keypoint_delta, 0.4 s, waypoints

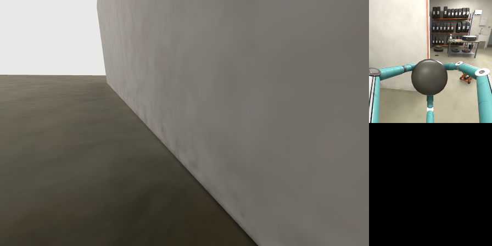R 1118 -287 3495, -59 17 79, 74 50 45, 68, tips 0 -42 199, 34 18 199, -36 20 199. Base. Camera 898, 1 32 95, 100 -2 0

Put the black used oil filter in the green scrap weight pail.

R500500502510508506488494493t499532493i476482493m537469485 B539481542
